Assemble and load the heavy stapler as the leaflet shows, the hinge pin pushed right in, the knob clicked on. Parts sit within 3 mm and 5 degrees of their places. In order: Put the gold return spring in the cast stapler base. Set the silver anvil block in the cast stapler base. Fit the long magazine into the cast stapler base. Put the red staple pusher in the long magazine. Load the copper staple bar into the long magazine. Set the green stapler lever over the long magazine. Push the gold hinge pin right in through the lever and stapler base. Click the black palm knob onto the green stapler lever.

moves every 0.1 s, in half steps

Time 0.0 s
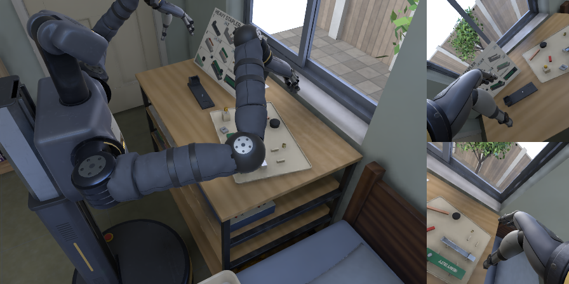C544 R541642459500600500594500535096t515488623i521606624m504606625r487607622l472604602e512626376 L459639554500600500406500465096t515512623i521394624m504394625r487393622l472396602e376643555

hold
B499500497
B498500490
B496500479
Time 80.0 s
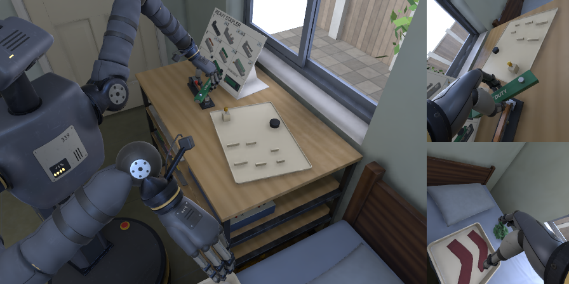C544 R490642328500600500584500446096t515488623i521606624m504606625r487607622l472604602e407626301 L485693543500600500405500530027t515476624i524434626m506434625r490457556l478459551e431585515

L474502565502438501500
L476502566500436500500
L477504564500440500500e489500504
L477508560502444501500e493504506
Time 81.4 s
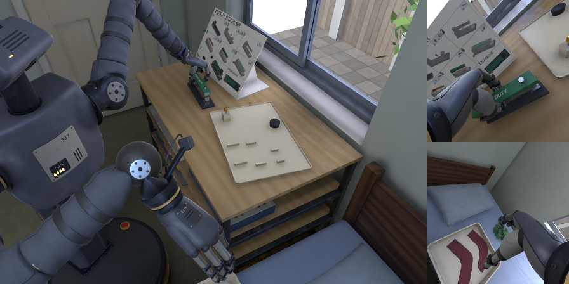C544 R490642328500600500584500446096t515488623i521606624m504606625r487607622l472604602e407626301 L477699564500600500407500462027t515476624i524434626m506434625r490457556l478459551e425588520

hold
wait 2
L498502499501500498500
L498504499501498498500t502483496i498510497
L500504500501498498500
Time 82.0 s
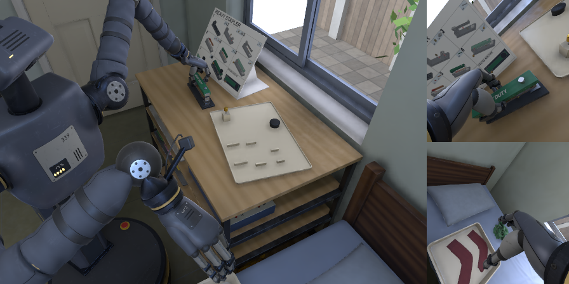C544 R490642328500600500584500446096t515488623i521606624m504606625r487607622l472604602e407626301 L477700564500600500407500462027t515476624i524434626m506434625r490457556l478459551e423589521

L500504500
L500506500
L498506499
L498508499
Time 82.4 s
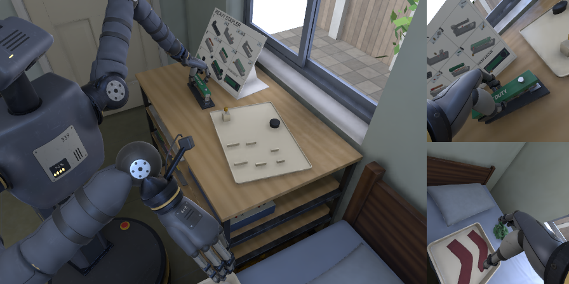C544 R490642328500600500584500446096t515488623i521606624m504606625r487607622l472604602e407626301 L477701564501600500408501462027t515476624i523434625m506434625r490457556l478459551e422590522

L500508500
L500508500
L498510499
L499512497
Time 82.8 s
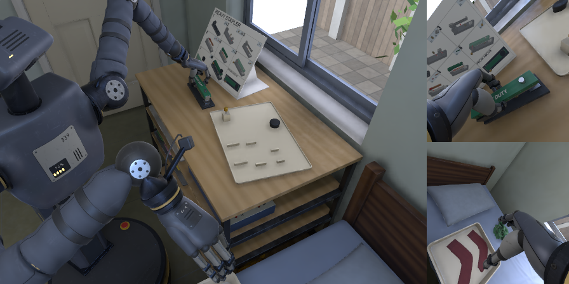C544 R490642328500600500584500446096t515488623i521606624m504606625r487607622l472604602e407626301 L477703564501600501408501462027t515476624i523434625m506434625r490457556l478459551e421592523

L500510500
L499508502
L500506500
hold
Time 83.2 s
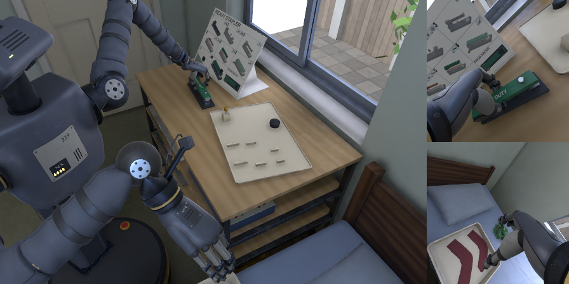C544 R490642328500600500584500446096t515488623i521606624m504606625r487607622l472604602e407626301 L477706564501600500408501462027t515476624i523434625m506434625r490457556l478459551e420594525

hold
L498498499
hold
hold
L500498500
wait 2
Lt501487497i499507498m500506498
Lt500495499i500502499m500502499
Lt500501500i500499500m500499500
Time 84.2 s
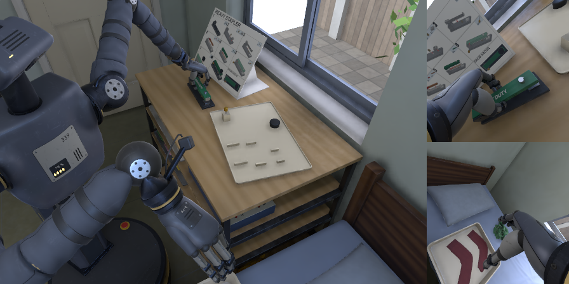C544 R490642328500600500584500446096t515488623i521606624m504606625r487607622l472604602e407626301 L477706564501600500408501462028t515477624i523433625m506433625r490457556l478459551e420594525

Lt500502500i500498500m500498500
Lt500503500i500497500m500497500
L500500500t500504500i500496500m500496500
Lt500508500i500490500m500490500r500502504l500500503
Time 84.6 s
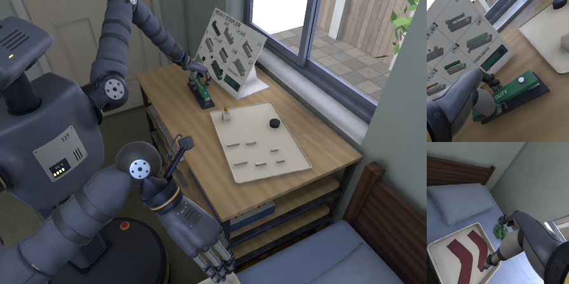C544 R490642328500600500584500446096t515488623i521606624m504606625r487607622l472604602e407626301 L477706564501600500408501462034t515480624i523430625m506430625r490457556l478459551e420594525

Lt500506500r500501504l500501503
Lt500503500r500502507l501502506
Lr500500504l500501503
Lr500500504
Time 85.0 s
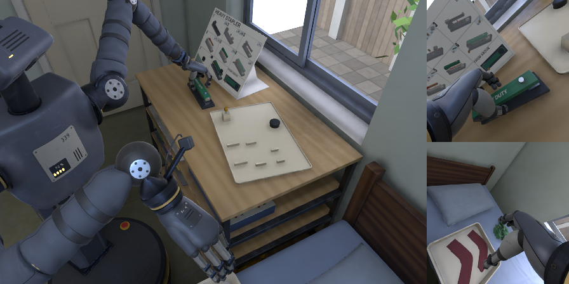C544 R490642328500600500584500446096t515488623i521606624m504606625r487607622l472604602e407626301 L477706565501600500408501462048t515485624i523422625m507422625r490459562l479460556e420594525

Lr500500502l500500502
L498498499r500500502
L498486499
L500474500r500501501l500500502
L501468498r500501501
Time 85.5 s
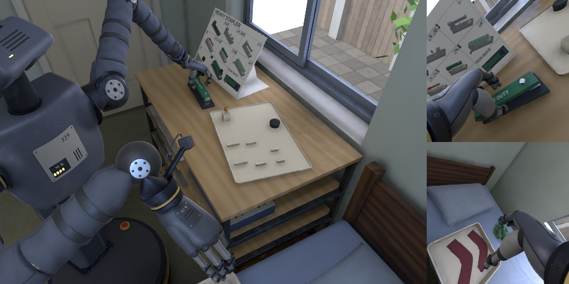C544 R490642328500600500584500446096t515488623i521606624m504606625r487607622l472604602e407626301 L477703565501600500408501462048t515485625i523422625m507422625r490459565l478460558e421592523

L501470498
L500482500r500500501l501501501
hold
hold
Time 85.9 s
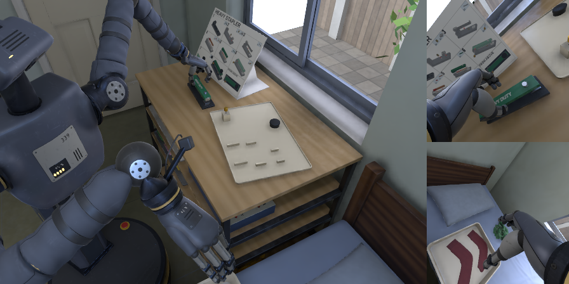C544 R490642328500600500584500446096t515488623i521606624m504606625r487607622l472604602e407626301 L477699564501600500408501462048t515485625i523422625m506422625r490460566l479461560e423589521

hold
hold
Lt500501500i500499500m500501500
Lt500506501i499492502m499509497
Lt500516501i496482501m498526480
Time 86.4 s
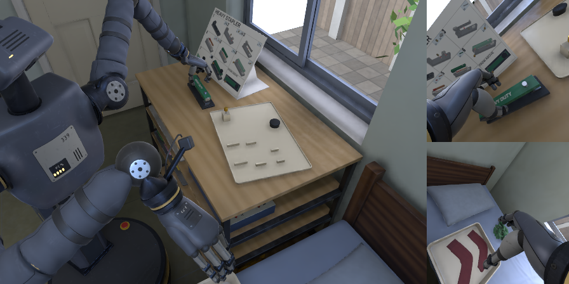C544 R490642328500600500584500446096t515488623i521606624m504606625r487607622l472604602e407626301 L477699564501600500408501462051t515488625i523417627m506427624r490460566l479461560e423589521

Lt500523499i495478499m499532461
Lt500521498i494481497m501523456
Li495489497m501510470
Lm501501488
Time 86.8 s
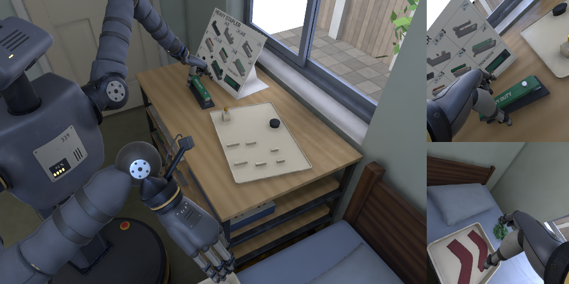C544 R490642328500600500584500446096t515488623i521606624m504606625r487607622l472604602e407626301 L477699564501600500408501462070t515511624i517395624m506456579r490460566l479461560e423589521

Lm500501495
Lt500501500
L502496496503502499500t500488501i500508502
L505492489504508500500t500484502i500512502
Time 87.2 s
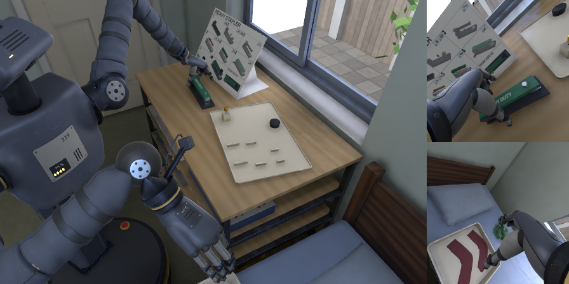C544 R490642328500600500584500446096t515488623i521606624m504606625r487607622l472604602e407626301 L478699564501600502407502463065t515508624i515399625m506457574r490460566l479461560e422589521

L514486475505518503500t500486501i500511501
L523480460509530504500i500512500
L532476446514542502500t500497498i500511500
L537476435517550501500t500492499i500512500
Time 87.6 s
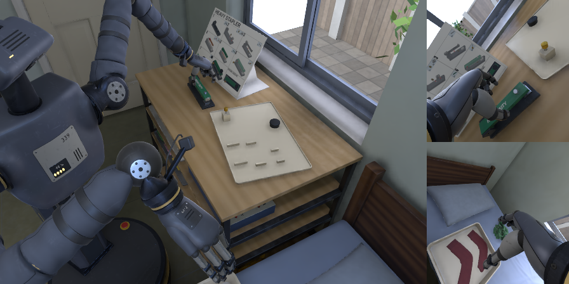C544 R490642328500600500584500446096t515488623i521606624m504606625r487607622l472604602e407626301 L483695555500599510401502488045t515495624i515414626m506457574r490460566l479461560e422585518

L537480429517554501500t500489500i500511500
L537488429518556500500t500488500i500504500
L540498428517556497500t500496500i500505500
L540500428517556497500t500498500
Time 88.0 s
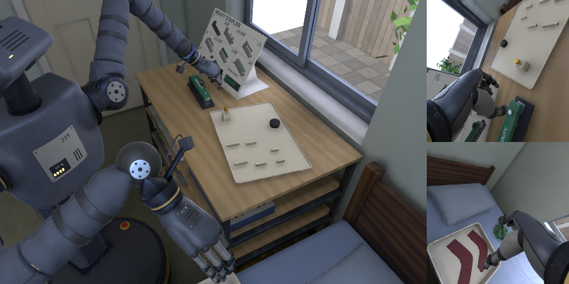C544 R490642328500600500584500446096t515488623i521606624m504606625r487607622l472604602e407626301 L492692540508597522404501529030t515484624i515422626m506457574r490460566l479461560e421584517

L537500429516556494500t500498500
L537498431515554492500t500497500i500504500l500500499
L536498433513554491500t500498500i499501500
L534498436513552491500t500499500
